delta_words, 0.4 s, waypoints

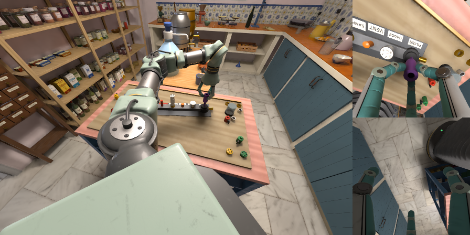R 509 303 -233, 0 100 0, -48 0 87, 142, tips 0 -82 147, 71 41 147, -71 41 147. L 180 433 566, 0 100 0, 68 0 73, 25, tips 0 19 147, 19 -10 146, -18 -10 146. Base. Head 61 48. Camera 571, 0 74 67, 100 0 0

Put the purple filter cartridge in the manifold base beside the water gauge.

R away 1 L down 24 tipaway 0 close 15t500495498i494504498m506504497 B500500500
